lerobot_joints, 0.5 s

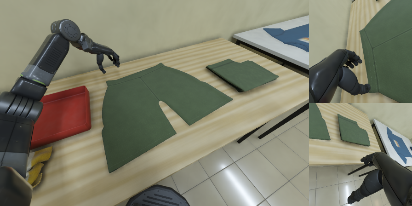R joints 36 109 -13 111 101 -61 18, 428 -454 199, 0 0 -100, 100 0 0, 96, tips 15 -12 123, 21 106 124, 4 106 125, -13 107 122, -28 104 102. L joints 81 49 -44 71 78 -79 -22, 636 356 118, 3 4 -100, -82 57 0, 64, tips 15 -9 124, 21 -87 125, 4 -88 125, -12 -86 122, -27 -85 110. Torso joints 179. Base. Head 11 40. Camera 159 16 456, 63 15 -76, 20 -98 -3
{"right_j1.pos": 35.8, "right_j2.pos": 109.3, "right_j3.pos": -12.8, "right_j4.pos": 111.2, "right_j5.pos": 100.6, "right_j6.pos": -61.3, "right_j7.pos": 18.2, "right_grip.pos": 100, "right_thumb_x.pos": 14.9, "right_thumb_y.pos": -12.0, "right_thumb_z.pos": 123.1, "right_index_x.pos": 21.1, "right_index_y.pos": 105.6, "right_index_z.pos": 124.2, "right_middle_x.pos": 3.9, "right_middle_y.pos": 106.3, "right_middle_z.pos": 125.3, "right_ring_x.pos": -12.5, "right_ring_y.pos": 106.7, "right_ring_z.pos": 121.6, "right_little_x.pos": -28.2, "right_little_y.pos": 104.3, "right_little_z.pos": 102.2, "left_j1.pos": 81.3, "left_j2.pos": 49.0, "left_j3.pos": -44.0, "left_j4.pos": 71.2, "left_j5.pos": 78.2, "left_j6.pos": -79.5, "left_j7.pos": -22.3, "left_grip.pos": 66, "left_thumb_x.pos": 15.4, "left_thumb_y.pos": -8.8, "left_thumb_z.pos": 124.3, "left_index_x.pos": 20.9, "left_index_y.pos": -87.0, "left_index_z.pos": 125.3, "left_middle_x.pos": 4.2, "left_middle_y.pos": -87.8, "left_middle_z.pos": 125.2, "left_ring_x.pos": -12.2, "left_ring_y.pos": -85.8, "left_ring_z.pos": 121.5, "left_little_x.pos": -26.7, "left_little_y.pos": -84.6, "left_little_z.pos": 110.4, "t1.pos": 179.2, "forward.pos": 0.0, "left.pos": 0.0, "turn_left.pos": 0.0, "pan.pos": 11.5, "tilt.pos": 40.1}

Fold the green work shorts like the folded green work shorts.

{"right_j1.pos": 35.8, "right_j2.pos": 109.3, "right_j3.pos": -12.8, "right_j4.pos": 111.2, "right_j5.pos": 100.6, "right_j6.pos": -61.3, "right_j7.pos": 18.2, "right_grip.pos": 100, "right_thumb_x.pos": 14.9, "right_thumb_y.pos": -12.0, "right_thumb_z.pos": 123.1, "right_index_x.pos": 21.1, "right_index_y.pos": 105.6, "right_index_z.pos": 124.3, "right_middle_x.pos": 3.9, "right_middle_y.pos": 106.3, "right_middle_z.pos": 125.3, "right_ring_x.pos": -12.6, "right_ring_y.pos": 106.7, "right_ring_z.pos": 121.6, "right_little_x.pos": -28.2, "right_little_y.pos": 104.3, "right_little_z.pos": 102.2, "left_j1.pos": 78.1, "left_j2.pos": 49.9, "left_j3.pos": -42.3, "left_j4.pos": 65.6, "left_j5.pos": 83.9, "left_j6.pos": -79.6, "left_j7.pos": -38.9, "left_grip.pos": 52, "left_thumb_x.pos": 15.5, "left_thumb_y.pos": -20.2, "left_thumb_z.pos": 123.8, "left_index_x.pos": 20.9, "left_index_y.pos": -78.3, "left_index_z.pos": 125.3, "left_middle_x.pos": 4.2, "left_middle_y.pos": -81.4, "left_middle_z.pos": 125.2, "left_ring_x.pos": -12.2, "left_ring_y.pos": -79.3, "left_ring_z.pos": 121.5, "left_little_x.pos": -27.6, "left_little_y.pos": -83.3, "left_little_z.pos": 109.0, "t1.pos": 179.2, "forward.pos": 0.0, "left.pos": 0.0, "turn_left.pos": 0.0, "pan.pos": 11.4, "tilt.pos": 40.2}
